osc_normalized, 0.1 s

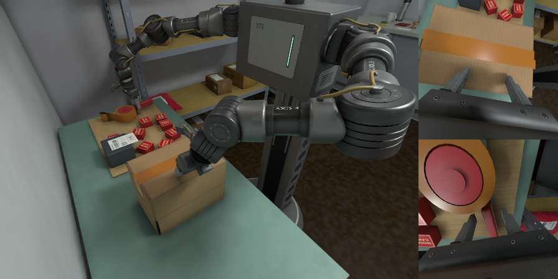R 445 -669 52, -12 -1 -99, 10 -100 0, 55. L 554 89 209, -5 -55 -83, -100 9 0, 80. Base. Camera 798 508 695, -47 -63 -62, -79 61 -2

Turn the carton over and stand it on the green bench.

[0.028, 0.100, 0.102, 0.025, 0.033, -0.114, -0.45, 0.018, 0.044, 0.030, -0.038, -0.001, 0.010, -0.46, 0.000, 0.000, 0.000]
